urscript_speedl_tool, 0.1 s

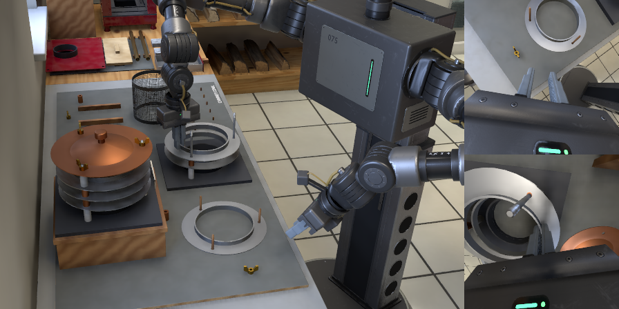R -117 919 1523, 2 100 1, -85 2 -53, 3. L 175 898 1130, -49 81 32, 54 0 84, 28. Base. Camera 1019, 2 53 85, 100 -3 0

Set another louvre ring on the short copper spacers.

speedl(in_tool([0.000, 0.000, 0.000, 0.00, 0.00, 0.00]), a=5) # right
rq_move(215) # right
speedl(in_tool([0.000, 0.000, 0.000, 0.00, 0.00, 0.00]), a=5) # left
rq_move(190) # left
set_base([0.000, 0.000, 0.00])
